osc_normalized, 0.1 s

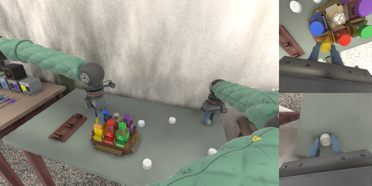R 853 -649 16, -1 0 -100, -56 83 1, 30. L 553 -148 141, -1 0 -100, -60 -80 0, 30. Camera 135 -451 556, 83 24 -50, 29 -96 2

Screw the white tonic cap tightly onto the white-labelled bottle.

[0.000, 0.000, 0.000, 0.000, 0.000, 0.000, 0.55, 0.000, 0.000, 0.000, 0.006, 0.001, -0.309, 0.55]
